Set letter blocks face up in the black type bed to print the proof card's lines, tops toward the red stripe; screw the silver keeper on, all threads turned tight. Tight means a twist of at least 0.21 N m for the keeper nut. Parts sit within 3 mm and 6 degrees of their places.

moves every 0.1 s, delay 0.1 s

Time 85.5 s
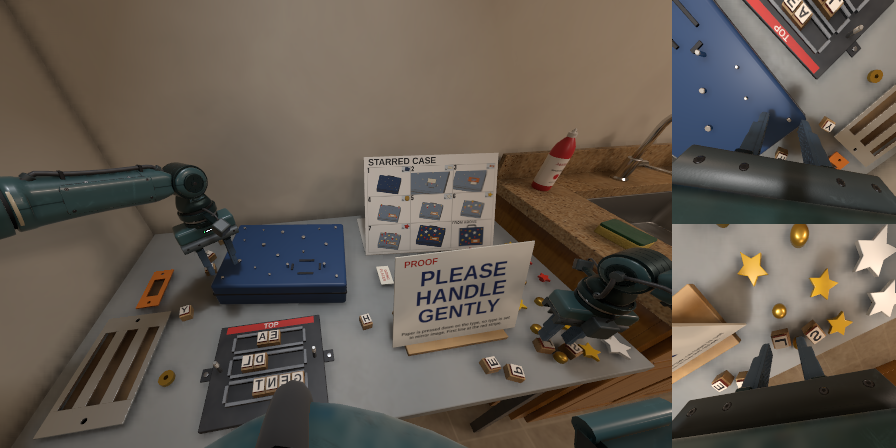C539 R616626312500600500599500485035e635546244 L431608344509599491429500429042e395533283

L478501526497452494500e500508501
L477501528498452493500e499508499
L476503529499451493500e499508499
L474505530500451493500
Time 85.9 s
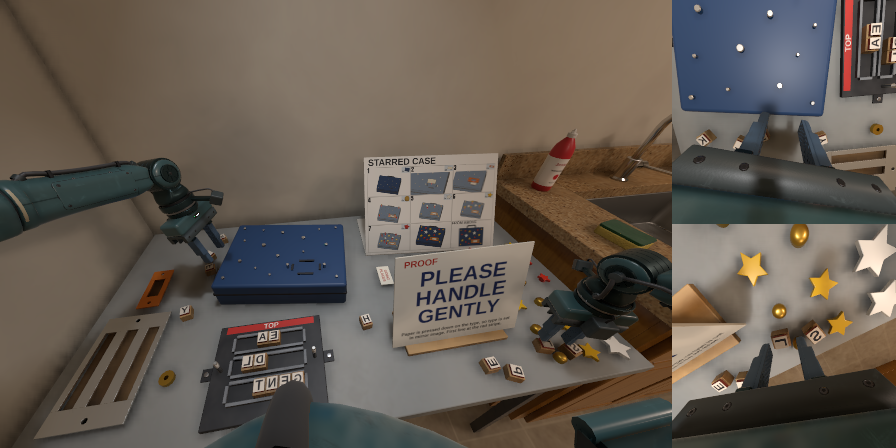C539 R616626312500600500599500485035e635546244 L420609357524597501505500400042e396537284

L473507531502452494500
L472510532503453494500
L472515531504456495500
L474521529504460496500
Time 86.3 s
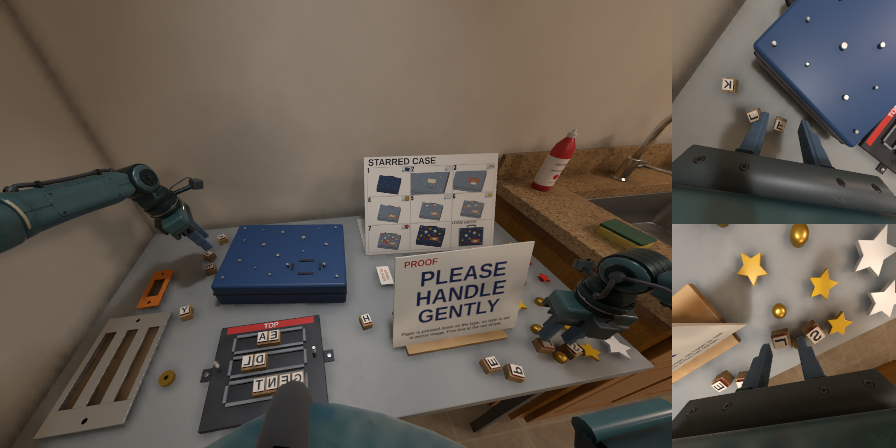C539 R616626312500600500599500485035e635546244 L409612368526595520563500422042e396541284

L480526521504467497500e507513506
L487527514503475498500
L494523507502485500500
L498517502501494500500
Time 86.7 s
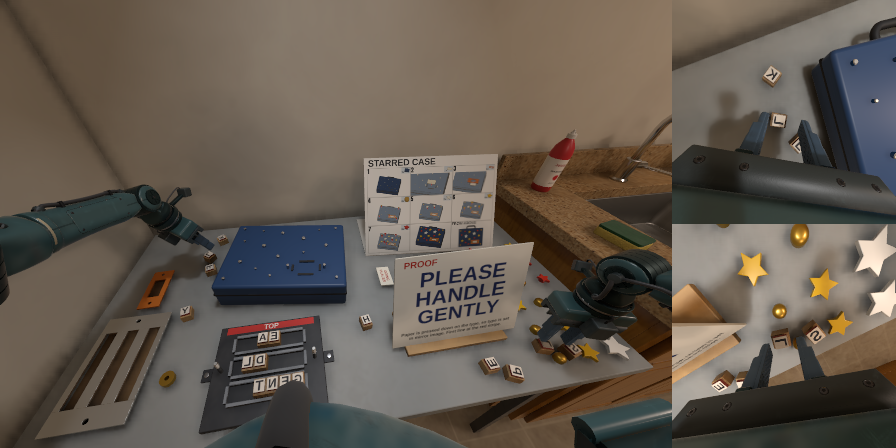C539 R616627312500600500599500485035e635546245 L401625376516592535591499459042e399549287

L500508501501498500500
L500503501
L500501500
hold
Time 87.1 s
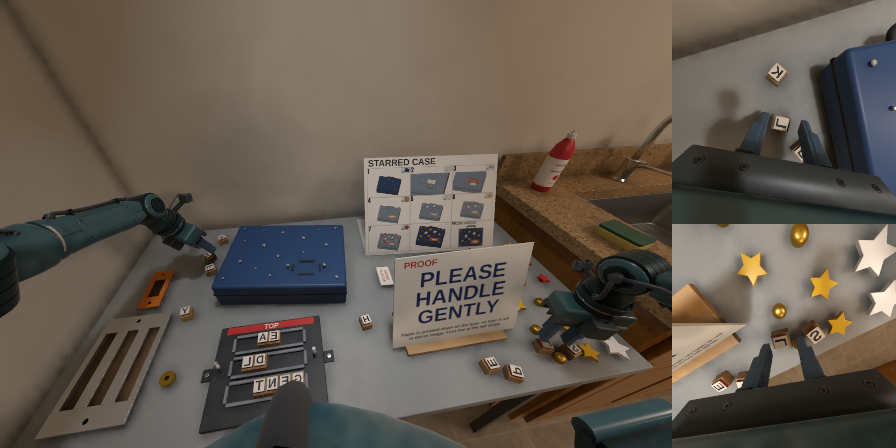C539 R616627312500600500599500485035e635546245 L401627377516592536592500460042e400551287

hold
L499505500500501501500
L499510500500502502500
L499514500
L499514500
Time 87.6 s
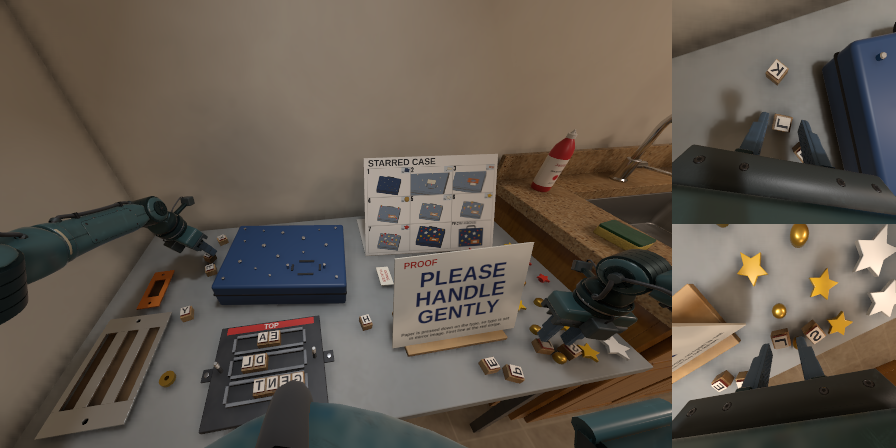C539 R616627312500600500599500485035e635546245 L400631377515592536591501459042e401553287

L500513500
L500510500
L500506500
hold
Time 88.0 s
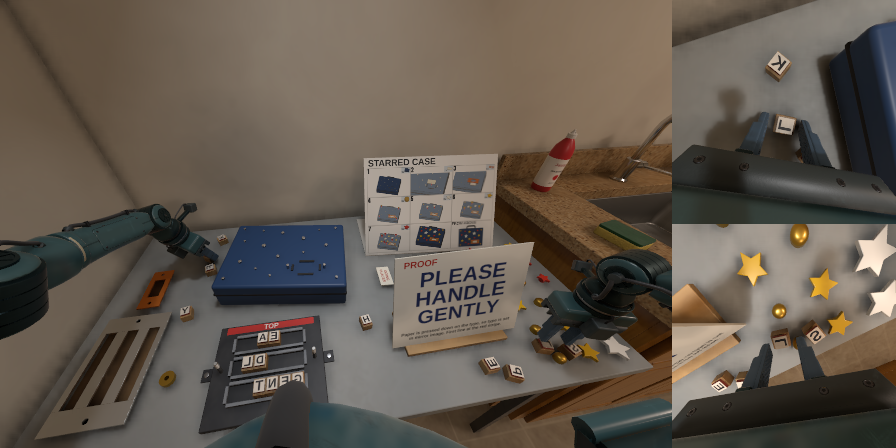C539 R616627312500600500599500485035e635546245 L400635376515592535591501459042e403556288

hold
L500500500500500500460
L500500500500500500460
L500500500500500500460
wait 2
L500500500500500500460
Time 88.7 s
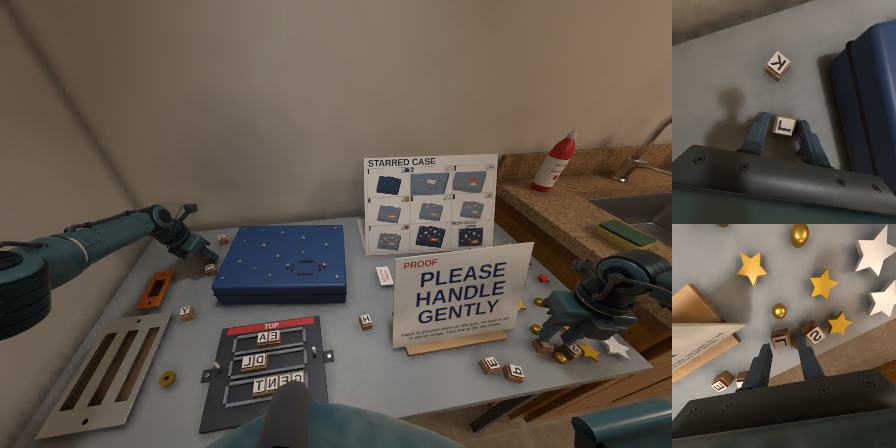C539 R616627312500600500599500485035e635546245 L400635376515592536591501459031e404557288

hold
hold
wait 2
L500486500500501500500
L501470498500505500500
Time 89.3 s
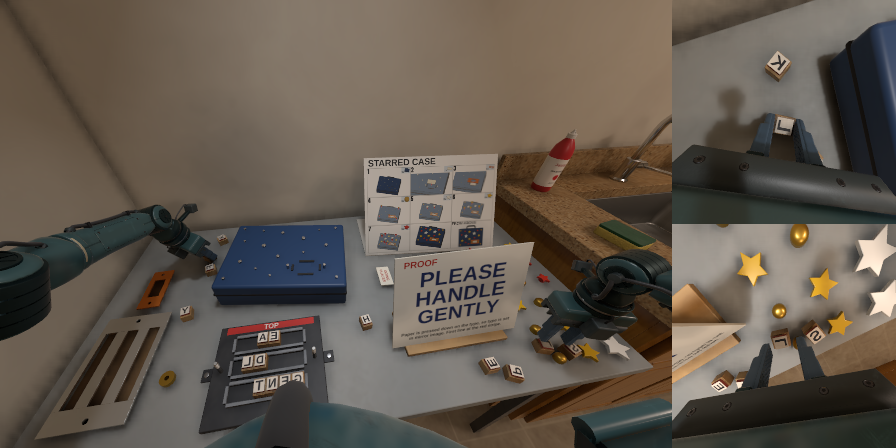C539 R616627312500600500599500485035e635546245 L400635376515592536591501459027e404557288

L506456491500517500500
L513452483500531500500e480472490
L519457474500540500500e482475489
L525466465500544500500e482482487
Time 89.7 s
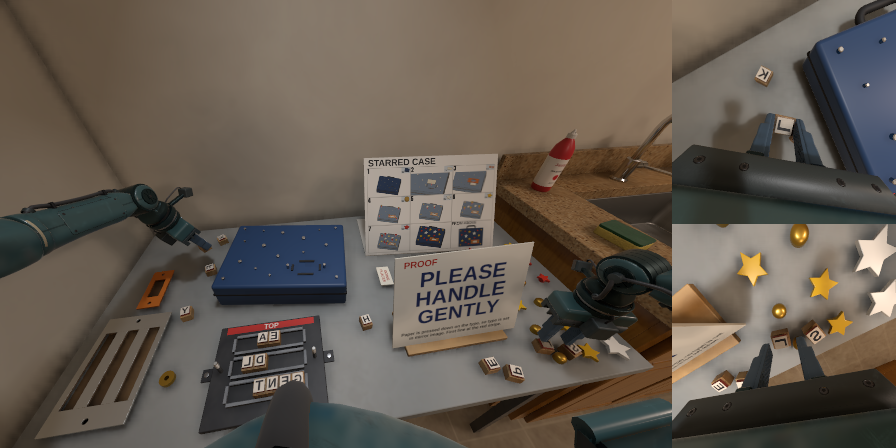C539 R616627312500600500599500485035e635546245 L403618373523592531578502438027e396546284

L527476460500546499500e486488488
L527484457499548499500e491493491
L527490457499550500500e496496496
L525495457500550500500e498498499
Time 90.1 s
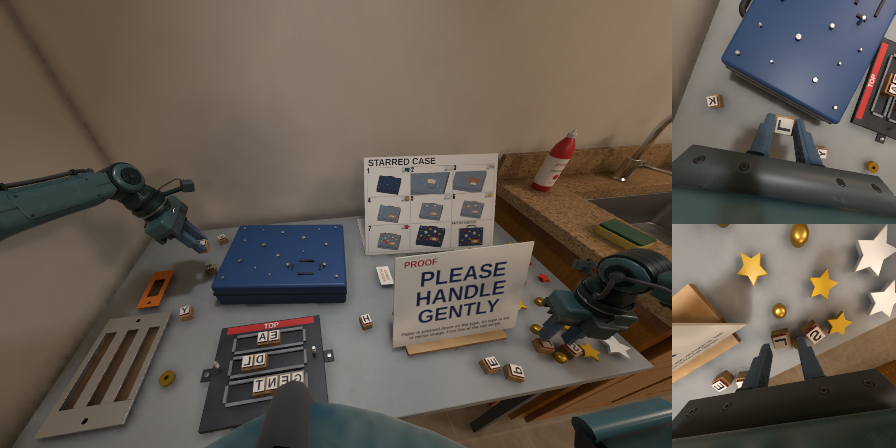C539 R616626312500600500599500485035e635546244 L414607357537592510522502402027e389540279

L524497458500550500500e501497502
L523498459499551500500e504496503
L522500459499552500500e505496504
L521501460499552500500
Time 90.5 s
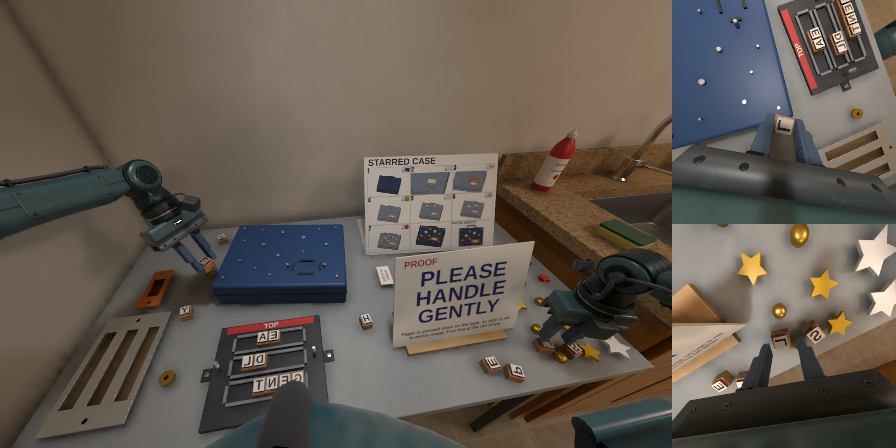C539 R616626312500600500599500485035e635546244 L425605339533593482449501414027e389538278

L520501461500551500500
L520500462500551500500
L519500463499551501500e508494507
L519501463499550501500e509491507
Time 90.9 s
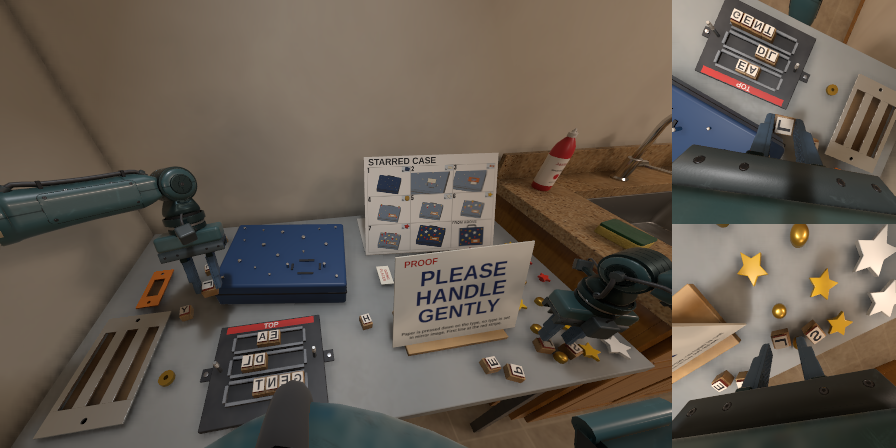C539 R616626312500600500599500485035e635545244 L435605321507592462401501484027e392536281

L520502464500549500500e509493507
L520504464500548500500e510498508
L522505464500547500500e513497510
L522510463499546500500e516499512
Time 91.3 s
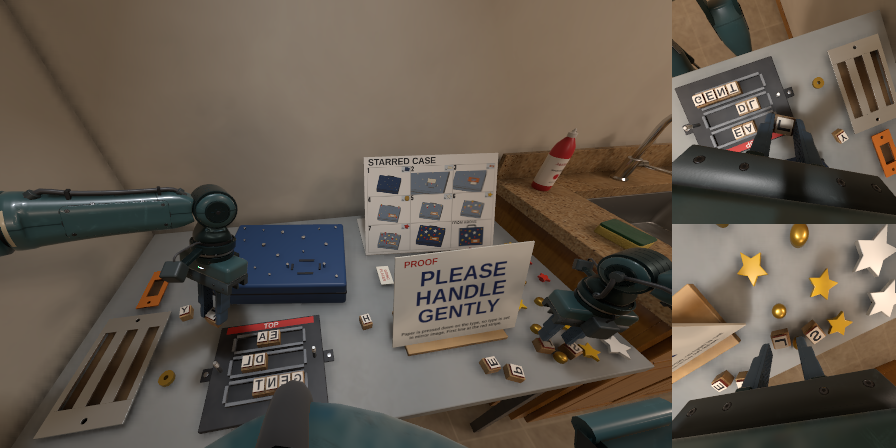C539 R616626312500600500599500485035e635546244 L443606307482592466412500548027e395534283

L523515465499543500500
L522521468500539500500
L517527476500532500500
L511529484500524500500
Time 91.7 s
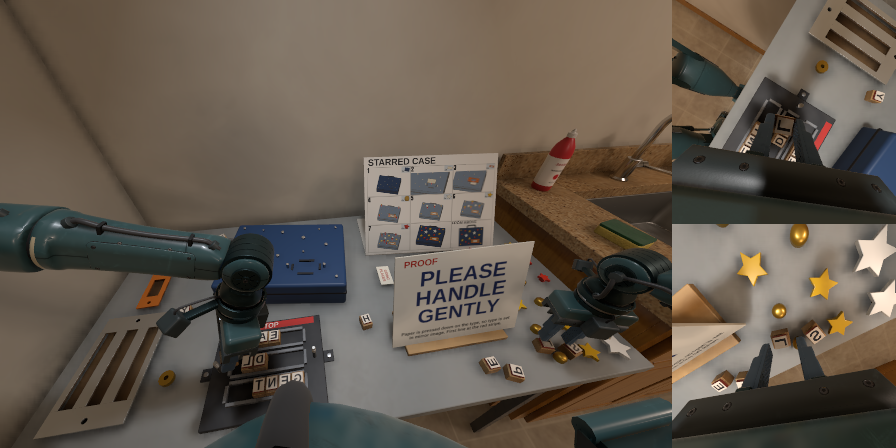C539 R616626312500600500599500485035e635546244 L454613291463592487466500594027e406538291

L506525493500514500500
L502518498500507500500
L500509500
L500503500
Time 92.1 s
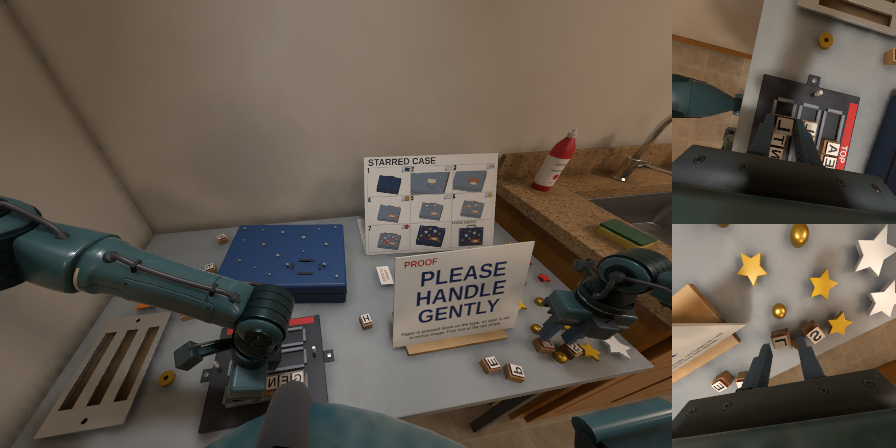C539 R616626312500600500599500485035e635546244 L457622288461592494484500599027e409542293

hold
hold
hold
L501504500
L501509500
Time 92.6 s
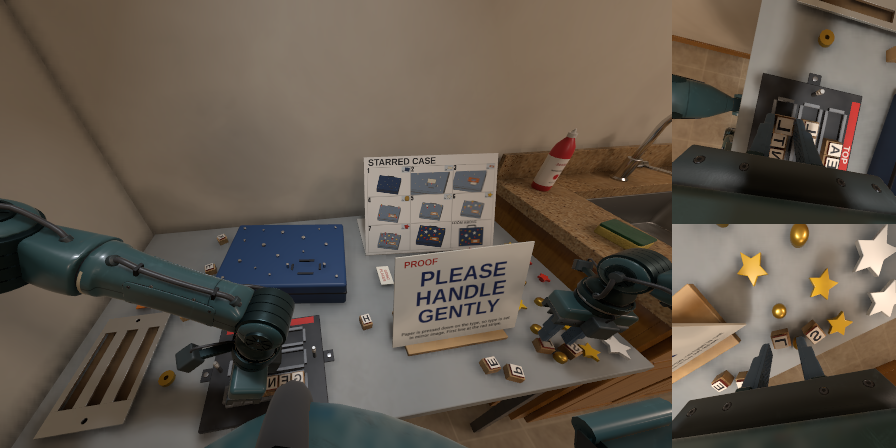C539 R616626312500600500599500485035e635546244 L457623288461592494484500599027e409542293

L501512500
L500512501501500500500
L501511500
L501509500e505502502
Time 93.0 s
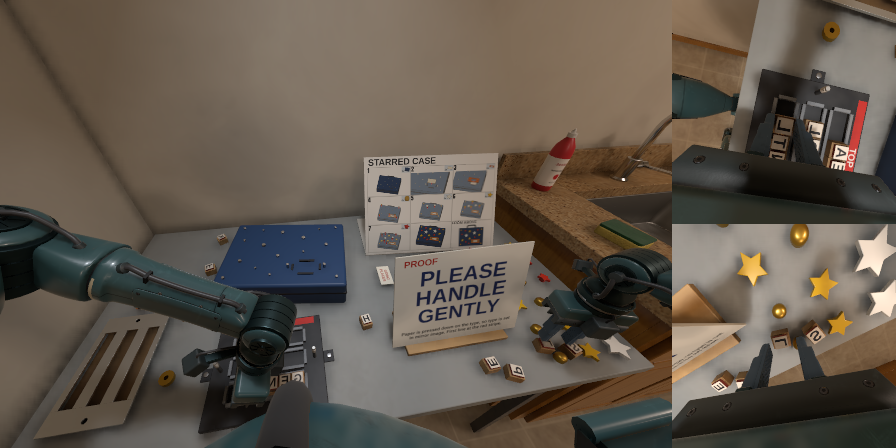C539 R616626312500600500599500485035e635546244 L457629288461592494484499599027e411546294

L501507500e505500502
L501505500e503502501
L501504500e501504500
L500503500
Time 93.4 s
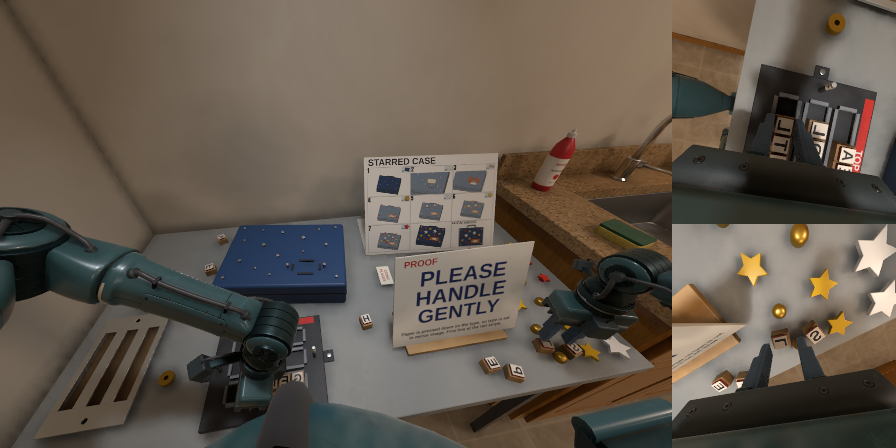C539 R616626312500600500599500485035e635546244 L457631288461592495484499599027e412546294

hold
hold
hold
L500502500500499500510
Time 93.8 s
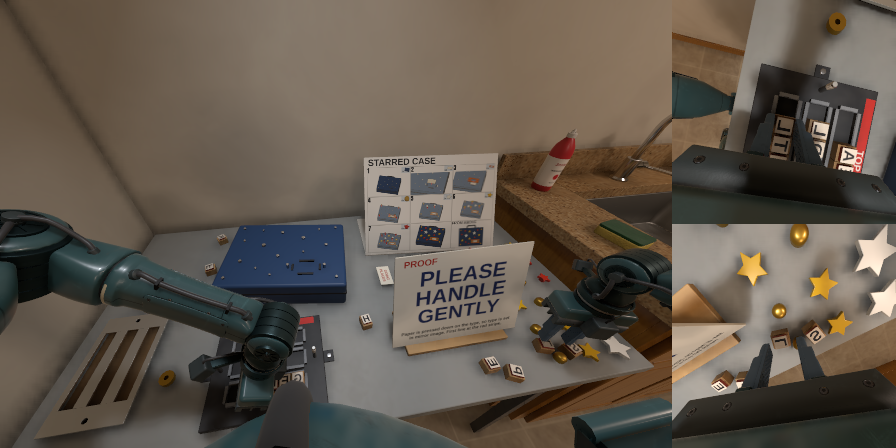C539 R616627312500600500599500485035e635546244 L457631288461592494484499599027e412547294

L500502500500499500508
hold
hold
hold
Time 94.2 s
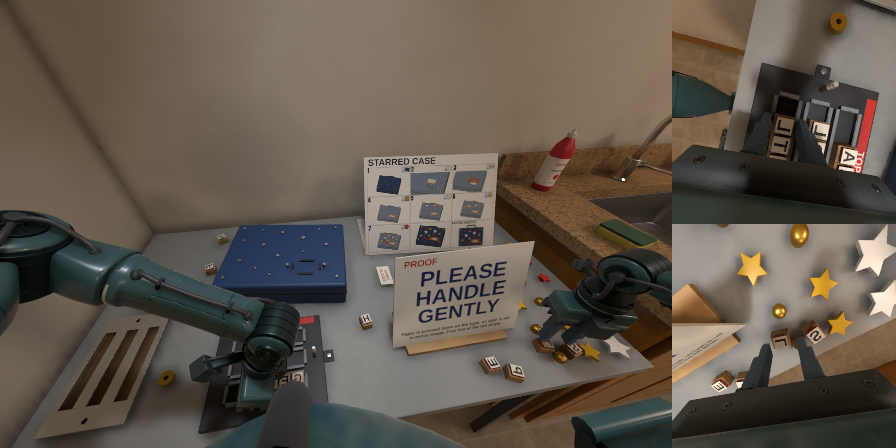C539 R616626312500600500599500485035e635546244 L457632288461592494483499599034e412547294

hold
R497502499 L500487500
R495504499 L498473502500501499500
R496507499 L493459508501501496500
R499509500 L485453515501500494500
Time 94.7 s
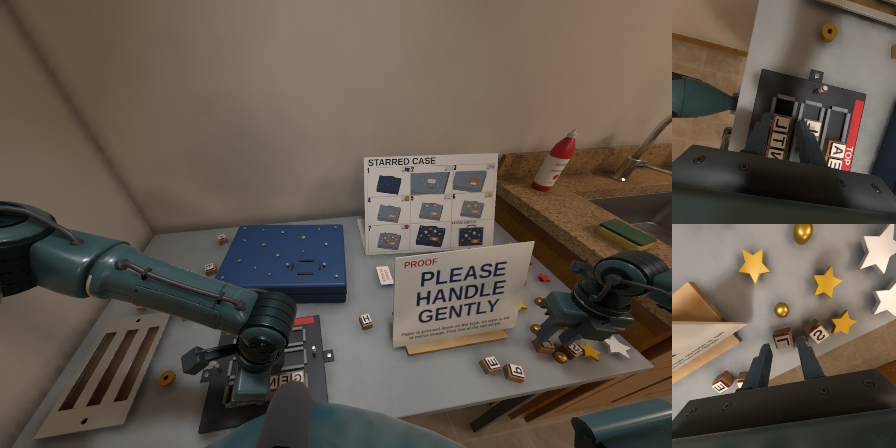C539 R614628312500600500599500485035e635545245 L456621290463593495484499599035e407541292

R500509501 L475458525501500492500
R500507500 L467469534501500491500
L461479540501500490500e459488463
R500501500500500500465 L459487542501500489500e466495465
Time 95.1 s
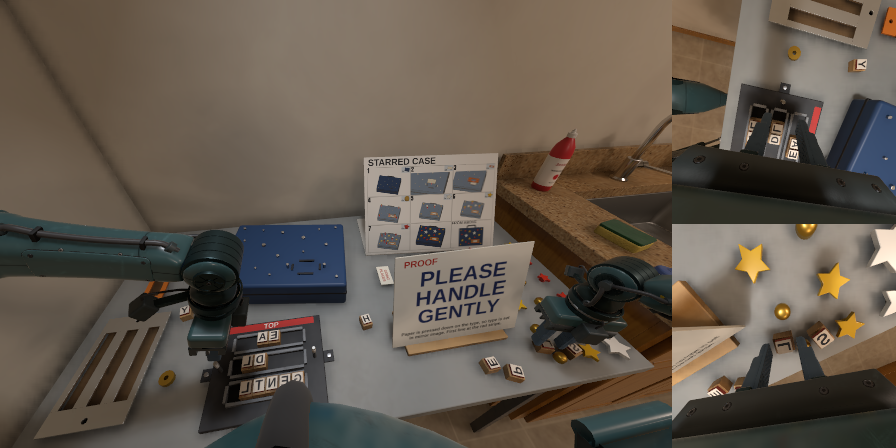C539 R614631312500600500599500485035e635545247 L445608301474596496484500599035e394533282

R500501500 L458493543502500489500e473501469
L458497543502500490500e480506476
L459499542502500491500e488506485
L460501540502500492500
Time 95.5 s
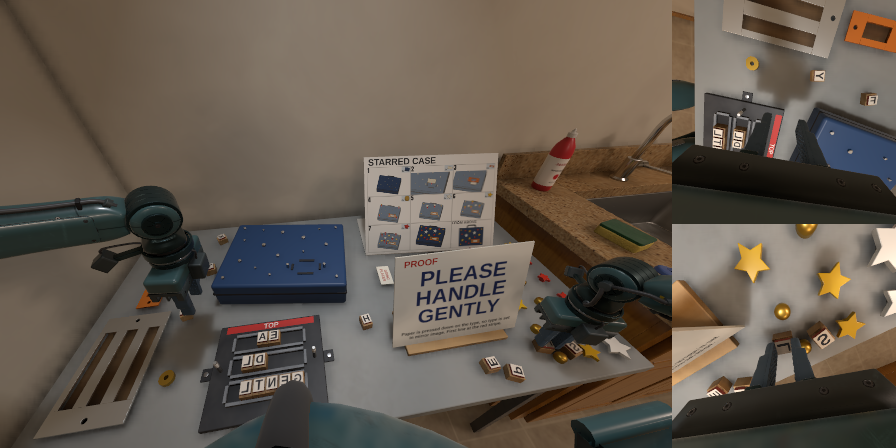C539 R614631312500600500599500485020e635545247 L426605319490599498484500599035e381532268

L466501534501500493500
L473500527501500495500
L481500520
L488500513501500499500
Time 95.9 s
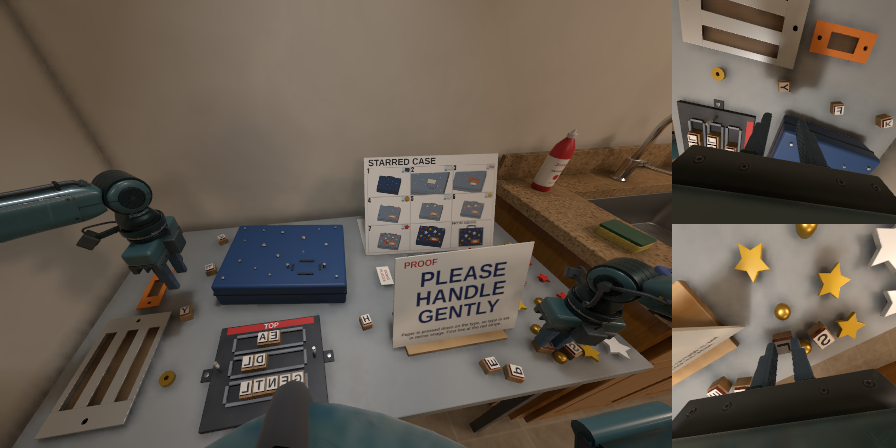C539 R614632312500600500599500485020e635545247 L411605333499600500484500599035e380535267

L494500506
hold
hold
hold
R500486500500501500500
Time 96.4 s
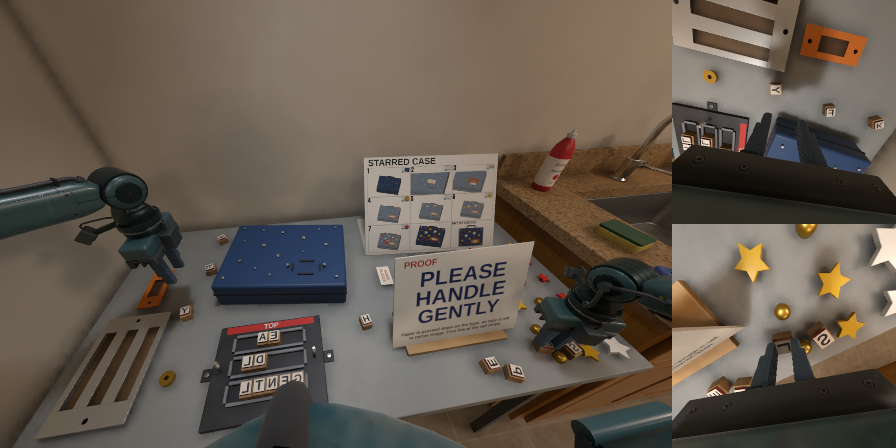C539 R614632312500600500599500485020e635545247 L409605334500600500484500599035e380536267

R496472500500503500500e500505487
R479471496500512500500
R460478494500523500500
R448489493500532500500
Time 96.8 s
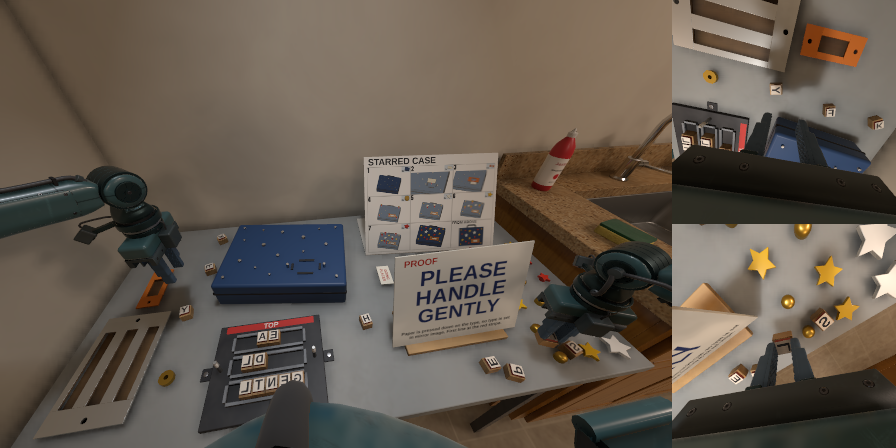C539 R608621311500600500596500473020e635546243 L409604334500600500484500599035e380536267

R443498493500536500500
R442500493500538501500
R443498493500538501500
R442496493500538501500
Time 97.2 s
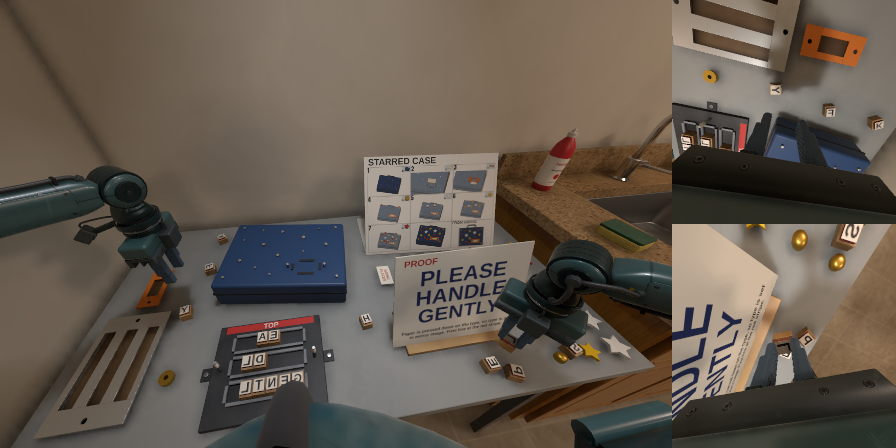C539 R581619307501600500563499423020e634543258 L409605334500600500484500599035e380536267

R440495494500537501500
R437494494501532501500
R435493494500525500500e468493567
R435492494500514501500e458491568
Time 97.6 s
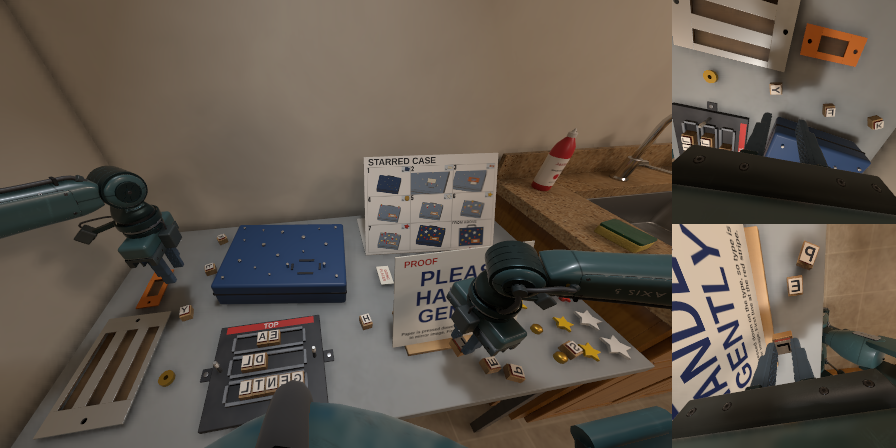C539 R558617304501600500525500403020e628542276 L409605334500600500484500599035e380536267

R434493495500505501500
R434494497
R434495499 L500500500
R434496502e435501541
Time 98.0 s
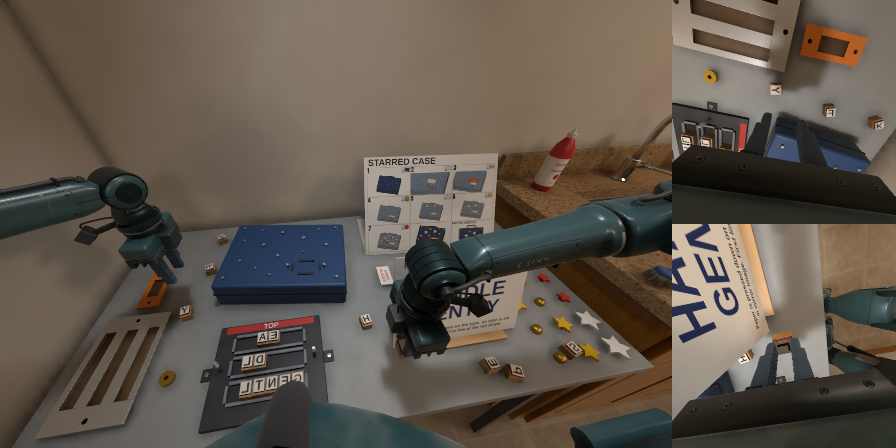C539 R530614301501600500518500402020e605540305 L409605334500600500484500599035e380536267

R434498506e433501533
R434500510e435503524
R436502513e438504516
R439505518
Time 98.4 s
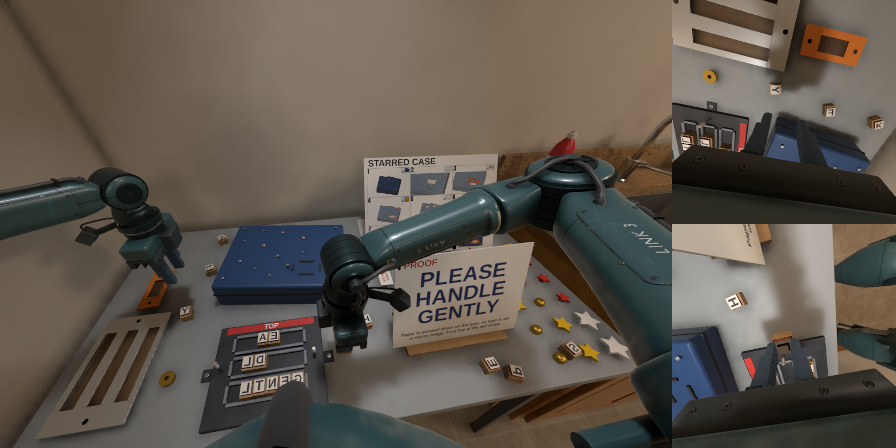C539 R498614304501600500518499402020e568541321 L409605334500600500484500599035e380536267

R442506521
R451508520
R461508517
R475509512
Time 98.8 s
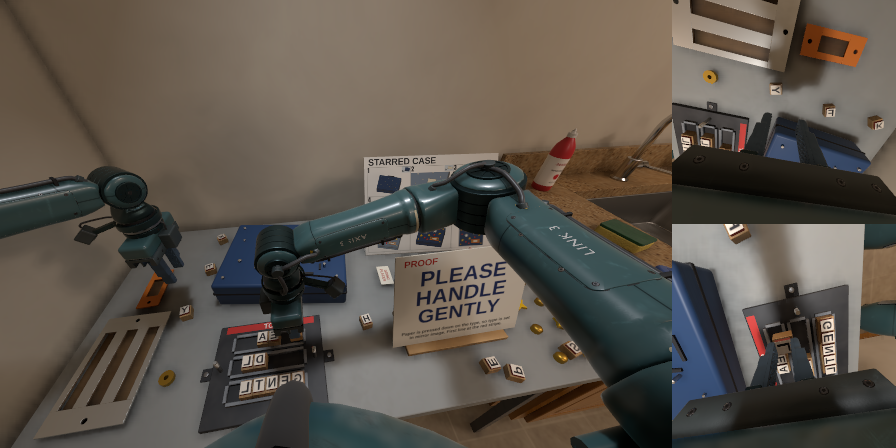C539 R476617311501600499518499402020e548545321 L409605334500600500484500599035e380536267

R488511507
R497508504
hold
hold
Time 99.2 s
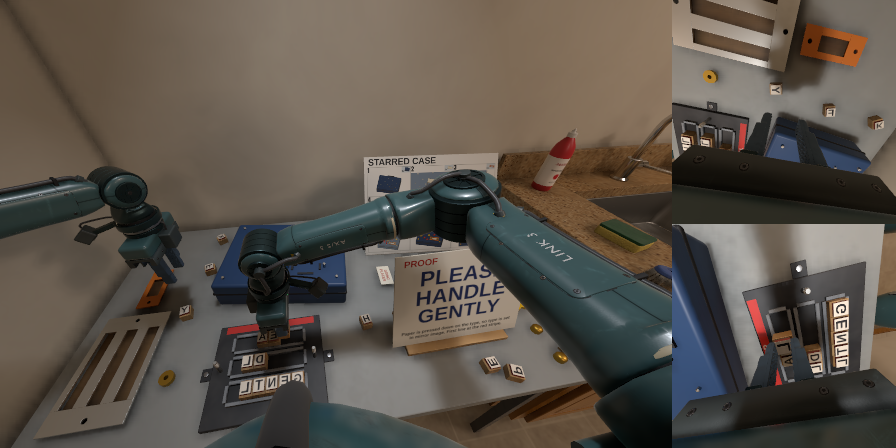C539 R473620313500600500518500402020e545547320 L409605334500600500484500599035e380536267

hold
R500500501
hold
hold
hold
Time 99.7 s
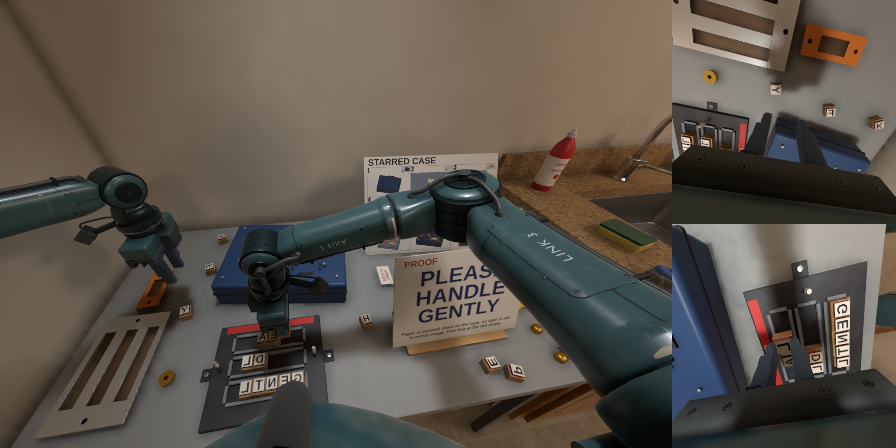C539 R473620313500600500518500402020e545547320 L409605334500600500484500599035e380536267

R501504501
R501508501500501501500
R501511501
R500512501501500500500
R499512500
